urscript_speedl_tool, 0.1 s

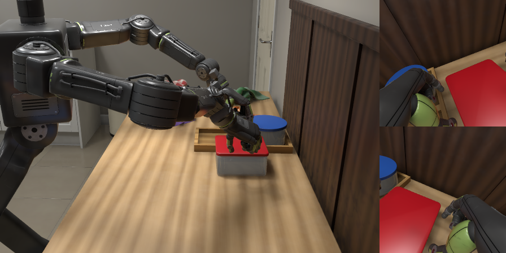R 158 488 1056, 2 93 37, 100 -1 -3, 36, tips 16 12 124, 15 82 125, 6 43 75, -10 40 66, -22 39 60. L 164 487 1239, 0 93 -36, -100 1 2, 37, tips 15 -11 124, 15 -82 126, 6 -43 74, -10 -40 67, -22 -39 59. Base. Camera 591, 0 37 93, 100 0 0

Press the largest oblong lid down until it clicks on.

speedl(in_tool([0.073, -0.005, 0.025, -0.02, -0.05, -0.02]), a=5) # right
rq_move(160) # right
set_thumb([0.000, 0.000, 0.000]) # right
set_index([0.000, 0.000, 0.000]) # right
set_middle([0.000, 0.000, 0.000]) # right
set_ring([0.000, 0.000, 0.000]) # right
set_little([0.000, 0.000, 0.000]) # right
speedl(in_tool([0.074, -0.005, 0.022, -0.06, -0.05, 0.01]), a=5) # left
rq_move(159) # left
set_thumb([0.000, 0.000, 0.000]) # left
set_index([0.000, 0.000, 0.000]) # left
set_middle([0.000, 0.000, 0.000]) # left
set_ring([0.000, 0.000, 0.000]) # left
set_little([0.000, 0.000, 0.000]) # left
set_base([0.000, 0.000, 0.00])
